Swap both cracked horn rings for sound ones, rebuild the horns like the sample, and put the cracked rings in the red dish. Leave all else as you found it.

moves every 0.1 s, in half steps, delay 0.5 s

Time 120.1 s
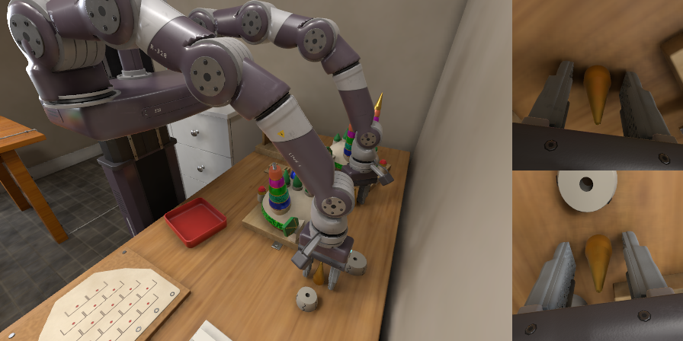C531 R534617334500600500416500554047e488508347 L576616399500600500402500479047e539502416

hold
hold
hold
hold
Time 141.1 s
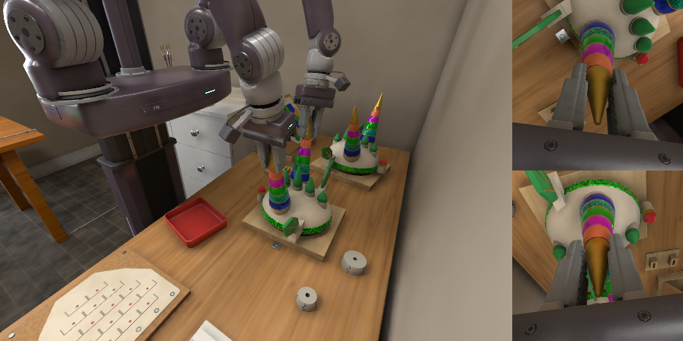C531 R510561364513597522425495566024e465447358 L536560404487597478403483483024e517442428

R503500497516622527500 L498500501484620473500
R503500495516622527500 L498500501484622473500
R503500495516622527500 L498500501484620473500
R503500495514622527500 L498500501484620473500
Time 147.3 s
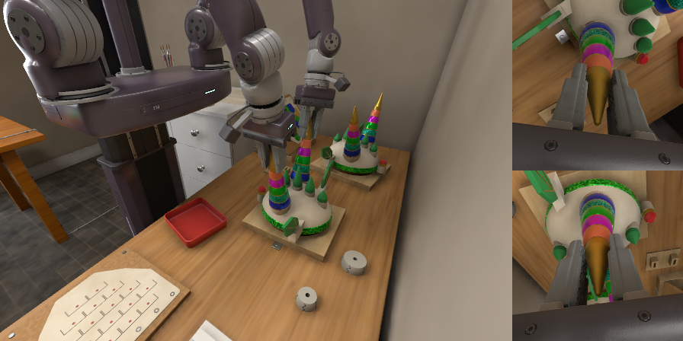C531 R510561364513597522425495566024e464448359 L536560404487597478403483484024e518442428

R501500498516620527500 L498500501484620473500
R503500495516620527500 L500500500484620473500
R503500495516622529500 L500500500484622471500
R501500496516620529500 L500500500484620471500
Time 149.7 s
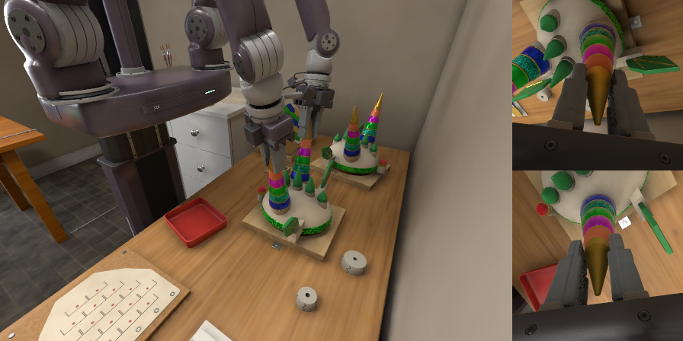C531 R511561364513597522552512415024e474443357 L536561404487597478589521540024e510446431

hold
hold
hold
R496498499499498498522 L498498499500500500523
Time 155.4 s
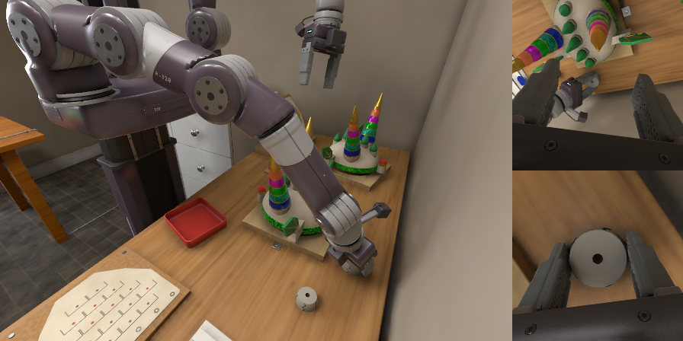C531 R558616344539588525554500416054e490514344 L541528411487597478589522540071e496429440

R498430501
R496406501
R496388501
R494384502
R494384502
R494384502
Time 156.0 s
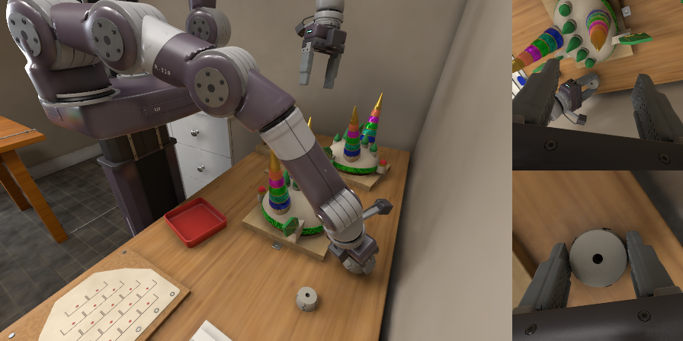C531 R558612344540588525554499416054e491510344 L541528411487597478589522540071e496429440

R496384501
R496384501
R496384501
R496384499
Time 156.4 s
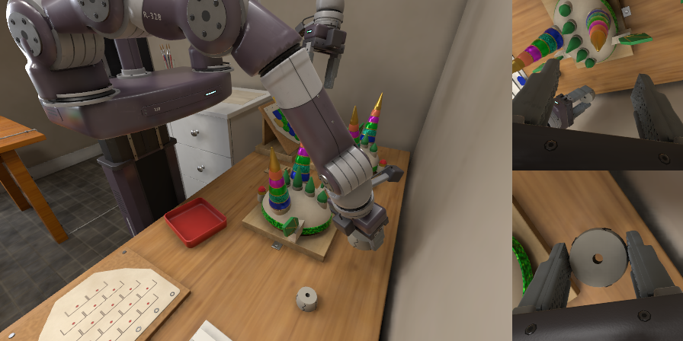C531 R558592344540588525554499416054e491488343 L541528411487597478589522540071e496429440

R494386500
R486388504501494502500
R459408515500472500500
R426434526500450500500
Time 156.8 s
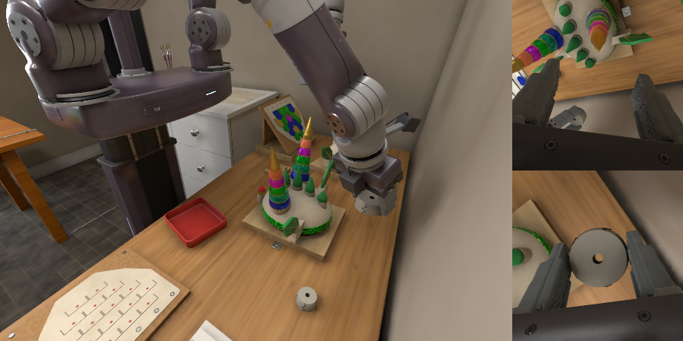C531 R558568344540588525554499416054e487468345 L541528411487597478589522540071e496429440

R399468534501432502500
R386492537501424502500
R380506539501420502500
R379506537501418502500
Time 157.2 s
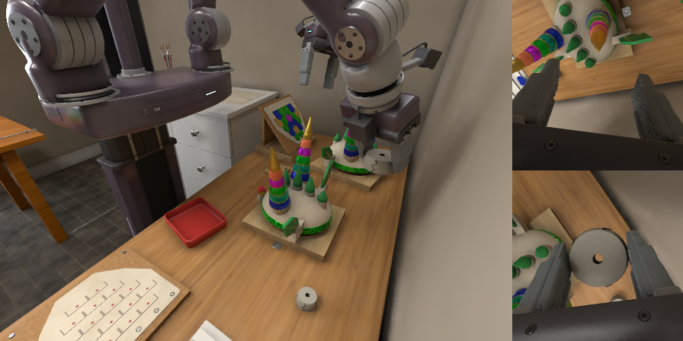C531 R557545344540588526555499416054e481452347 L541528411487597478589522540071e496429440

R379506537501418502500
R379506535501418502500
R379506535499418502500
R378508533499420502500
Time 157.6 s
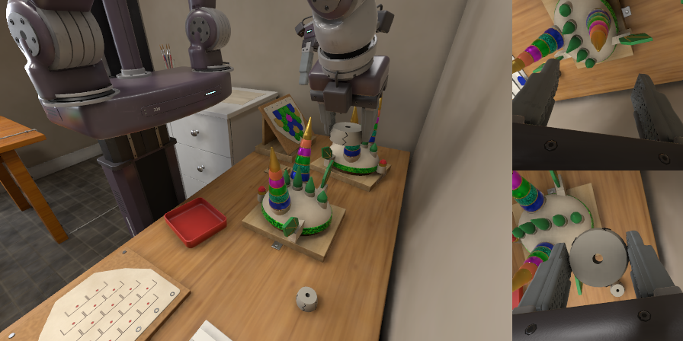C531 R539537351526588539585499447054e473443347 L541528411487597478589522540071e497429440

R380514531499422502500
R383522528501428502500
R397544526501444502500
R415566523501462502500
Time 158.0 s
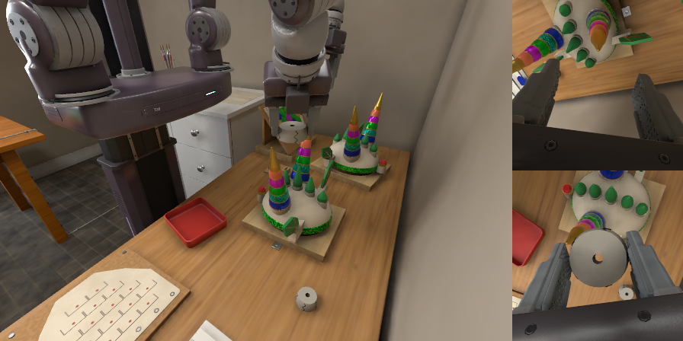C531 R515538358500588547600499502054e468438349 L541528411487597478589522540071e497429440

R432586518500480500500
R444596515
R450600514
R450600516
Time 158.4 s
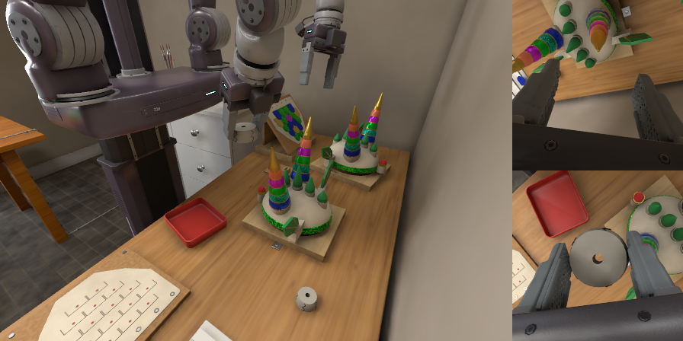C531 R491541365476589540585499553054e465434354 L541528411487597478589522540071e497429440

R452598515
R452596515
R454596515
R456590512e540590495 Le502502499
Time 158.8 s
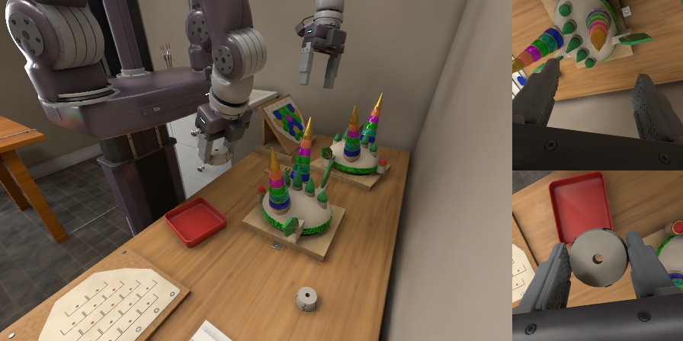C531 R476558369469588535574500567054e472442354 L541528411487597478589522540071e497429440

R465570509
R479544506
R490520503
R494504502
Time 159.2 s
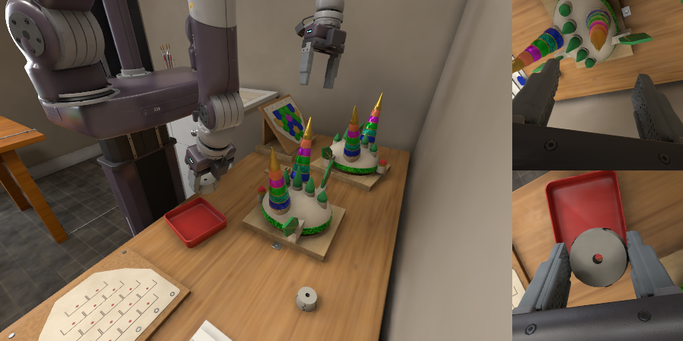C531 R466579373468588535574500567054e481459353 L541528411487597478589521540071e497429440

hold
hold
hold
hold
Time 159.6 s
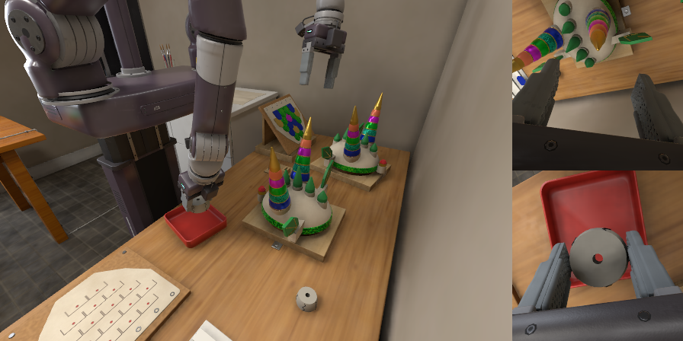C531 R459594375468588535574500568054e486474353 L541528411487597478589521540071e497429440

R500498500
hold
hold
hold
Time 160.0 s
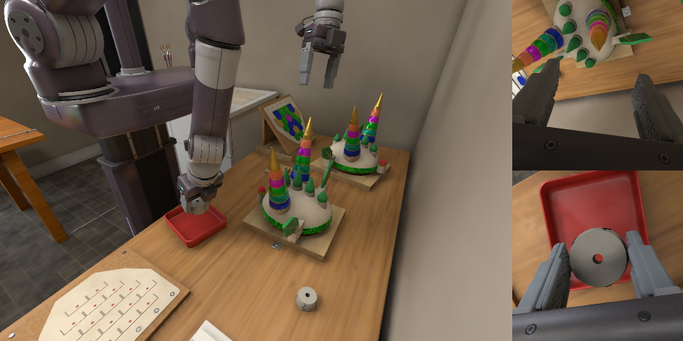C531 R459595375468588535574500568054e486475353 L541528411487597478589522540071e497429440

R494514500500498500500
R489532499500496500500
R491558498
R495574497499498498500
R496570499
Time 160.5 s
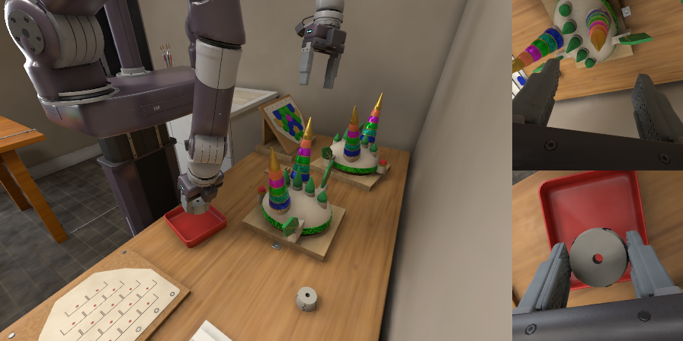C531 R459595375468588535574500567054e486475353 L541528411487597478589522540071e497429440

R499554498
R500534500
R500520500
hold
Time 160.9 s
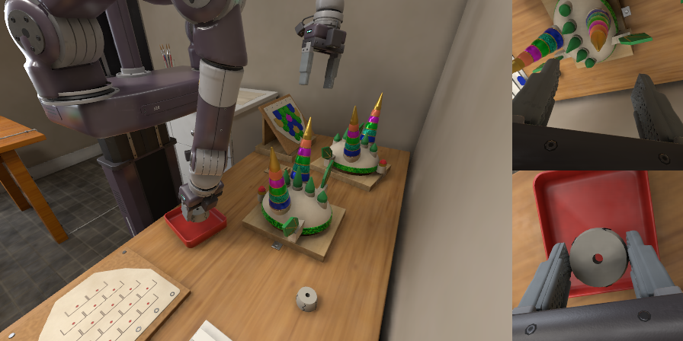C531 R458604375467588534572500569054e487482352 L541528411487597478589521540071e497429440

R499508498499500498511
hold
R498502501
hold
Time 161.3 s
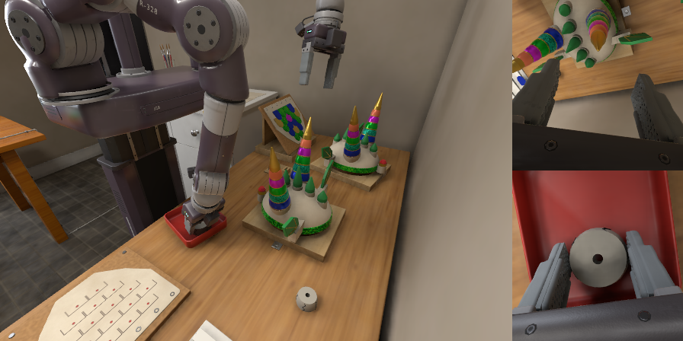C531 R457614375467588534572500569054e487494352 L541528411487597478589521540071e496429440

hold
R498498501502500499500
hold
hold
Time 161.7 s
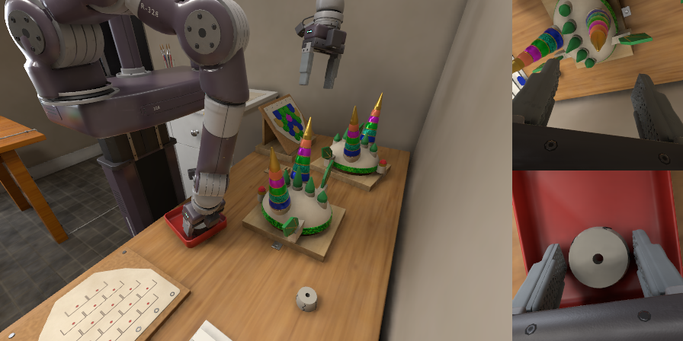C531 R457615375467588533572501569065e487495352 L541528411487597478589522540071e497429440

R498482501
R501462498500502500500
R513436488500510500500
R529418478500518500500
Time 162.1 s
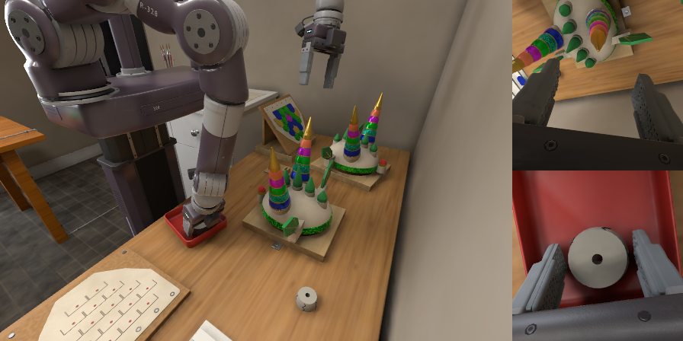C531 R457615375468588534572500569065e487495352 L541528412487597478589521540071e496429440

R550418462500530500500
R565428451501542502492
R574436443501548502500
R579438441501548502500
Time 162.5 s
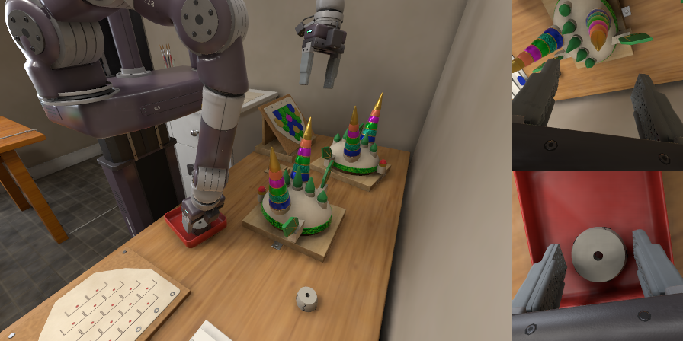C531 R458610374468588534573500568065e487491352 L541528411487597478589522540071e497429440

R579438441501548502500
R579436441500548500500
R581436439500548500500
R581438439502548499500
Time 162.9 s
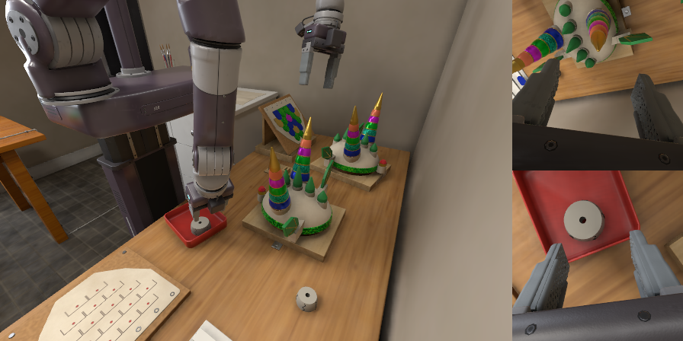C531 R470594366478589541587500549057e485475343 L541528411487597478589522540071e497429440

R581438439502548499500
R581438439500548500500
R579438439500548500500
R579438439500548500500
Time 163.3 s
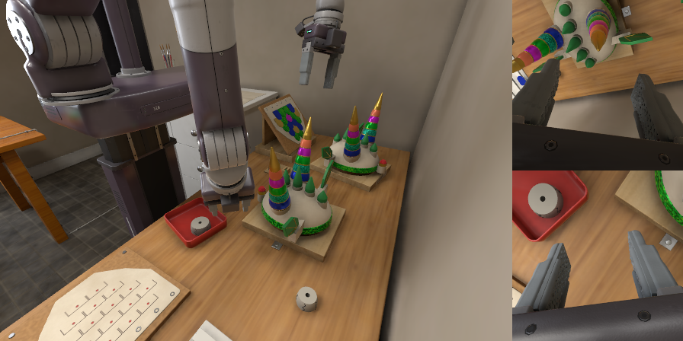C531 R487581354492589546599500516057e479463334 L541528411487597478589522540071e496429440

R579438439502548499500
R579446439501548498500
R570486444499542498500
R558534453499534498500
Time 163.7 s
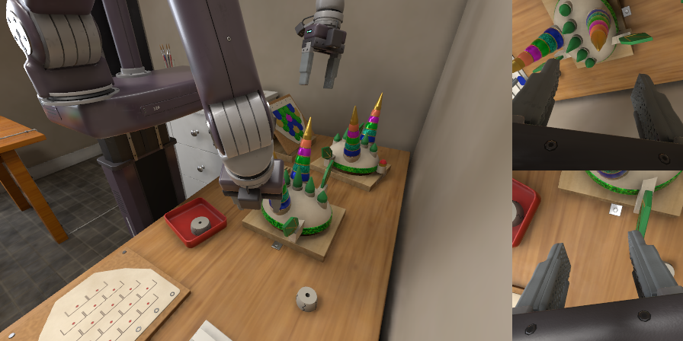C531 R504569341508588546598500482057e474455330 L541528411487597478589522540071e496429440

R534578474500520500500
R512602491
R500616500499502498500
R496616501
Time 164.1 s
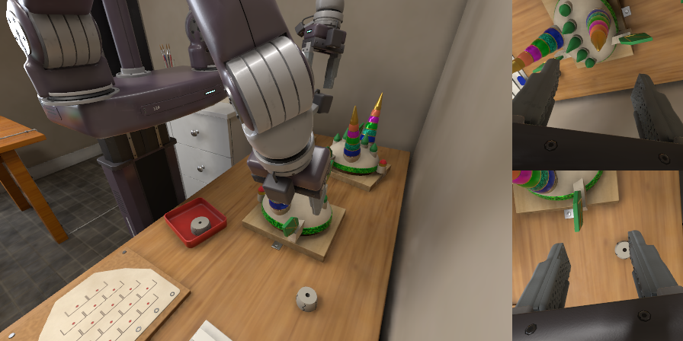C531 R521558328524588541586500449057e472451329 L541528411487597478589521540071e496429440

R497612503
R497608503498500499500
R497584503
R494556502
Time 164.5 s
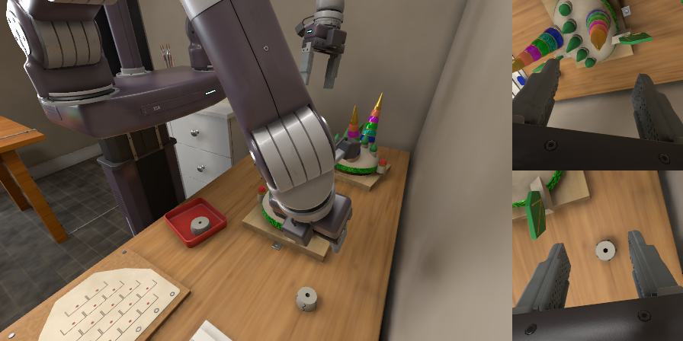C531 R527574323528588538580501439057e477464325 L541528411487597478589521540071e496429440

R496526501
hold
hold
hold
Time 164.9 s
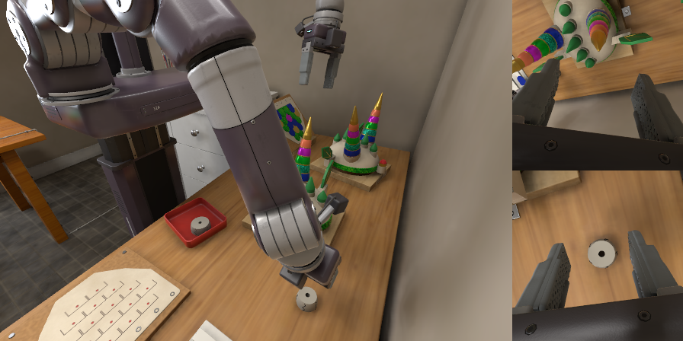C531 R527597323528588538579501439057e480484322 L541528411487597478589521540071e496429440

hold
hold
R496510501
R496524501
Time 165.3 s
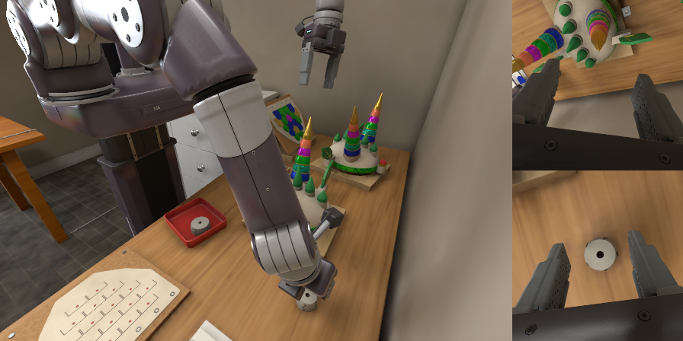C531 R527602323529588537579500439057e481491322 L541528411487597478589521540071e496429440

R496542501
R498552501
R498548501
R498534501
R498520501
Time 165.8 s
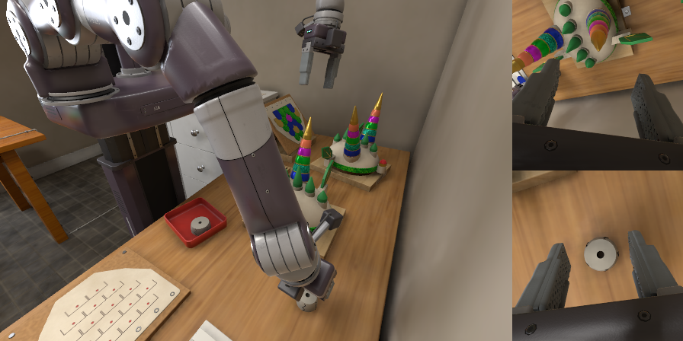C531 R526604323529588537579500439057e481492322 L541528411487597478589521540071e496429440

R498512501
R498506501
hold
R498498501
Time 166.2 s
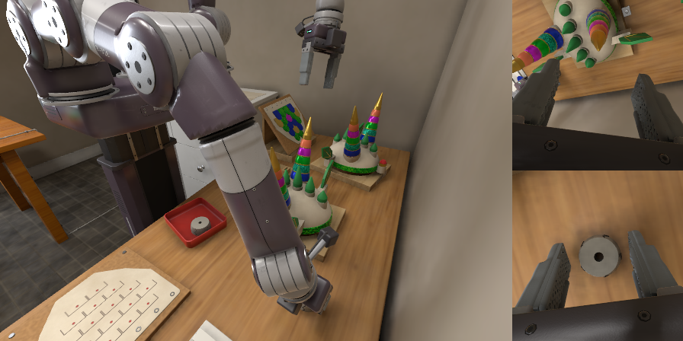C531 R526613323528588538579500439057e480502322 L541528411487597478589521540071e496429440

R498498501500500500460
R498498501500500500460
R498498501500500500460
R498498501500500500490
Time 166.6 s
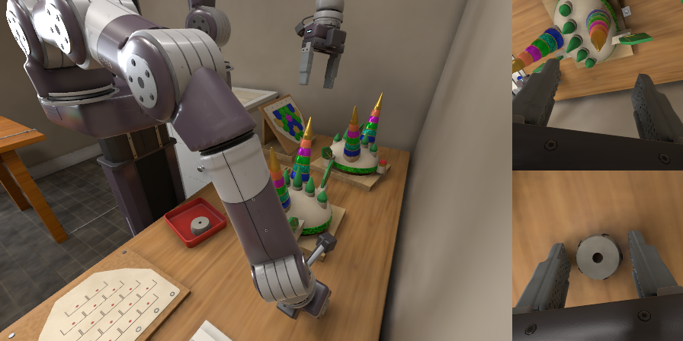C531 R526616323529588537579500439057e480505322 L541528411487597478589521540071e496429440

R498498501500500500490
R498498501500500500490
hold
hold
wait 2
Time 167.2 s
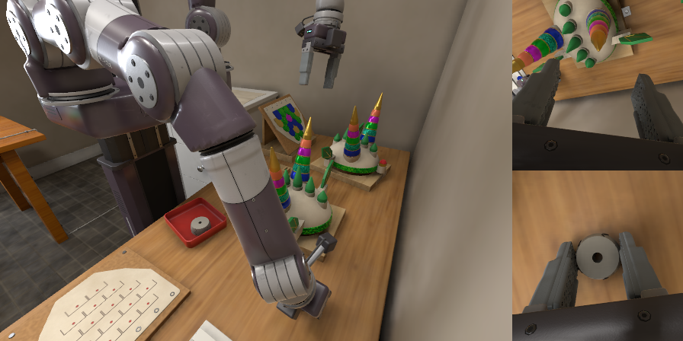C531 R526616323529588537579500439042e480505322 L541528411487597478589521540071e496429440

R499482502
R499464502
R498434501
R498408501
R499392502
R497388503
R497386503
R493390504
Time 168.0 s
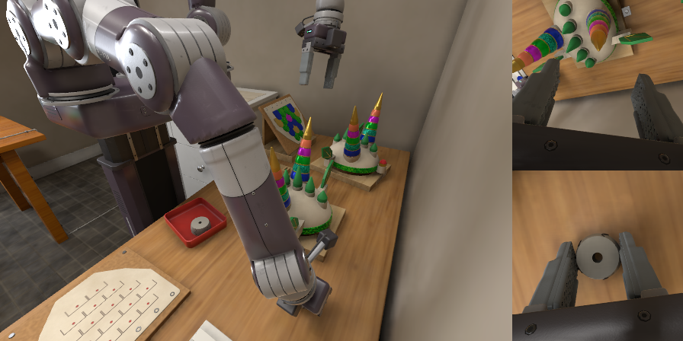C531 R526613323529588537579500439042e480502322 L541528411487597478589521540071e496429440

R478402518501490502500
R459420534501478502500
R438462552500466500500
R420502563502458499500
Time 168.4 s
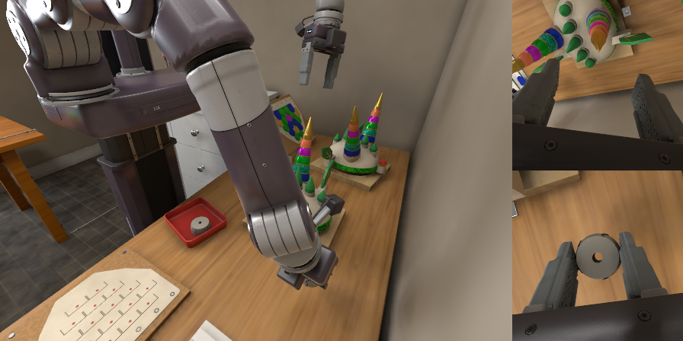C531 R526593323529588537579499439042e480482322 L541528411487597478589522540071e496429440

R411524570502456501500
R409528570501456502500
R409528570500454500500
R409528570500454500500
